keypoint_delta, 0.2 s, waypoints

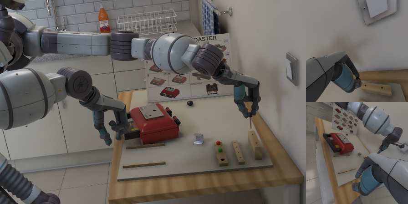R -192 576 1248, 0 100 0, 75 0 66, 7, tips 22 39 153, 24 78 155, 8 54 93. L 269 607 1413, 11 99 -5, -87 7 -49, 0, tips 21 -43 153, 25 -71 155, 9 -55 80. Base. Camera 754, -4 35 93, 99 11 0

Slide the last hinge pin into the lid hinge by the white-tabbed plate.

R500500500497500498504500504t500500500i500500500m500500499 L491496524495499483494501485t501486495i503516494m500500500 B500500500
